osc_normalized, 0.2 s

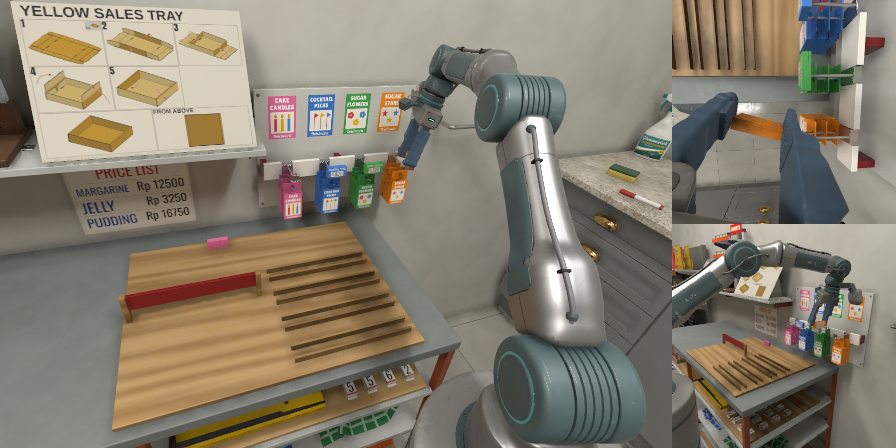R 684 -271 1088, 12 25 -96, 89 -45 0, 56. Base. Camera -42 404 1507, 69 -45 -57, -50 -86 7

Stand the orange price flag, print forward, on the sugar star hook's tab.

[0.029, -0.115, -0.005, 0.003, 0.000, -0.468, -0.16, 0.000, 0.000, 0.000]
